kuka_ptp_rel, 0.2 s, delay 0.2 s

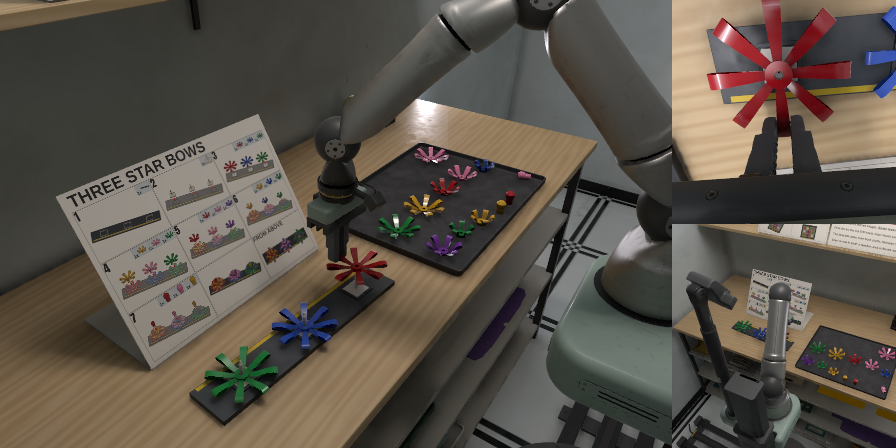R joints -13 36 11 101 -9 44 33, 527 197 875, 0 0 -100, 7 100 0, 11. Torso joints 495. Camera 50 863 1455, 49 -68 -53, -81 -59 0

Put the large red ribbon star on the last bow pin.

PTP_REL {A1 -0.45, A2 1.79, A3 -0.46, A4 0.13, A5 -0.36, A6 -1.92, A7 0.39}
GRIP(6.5)
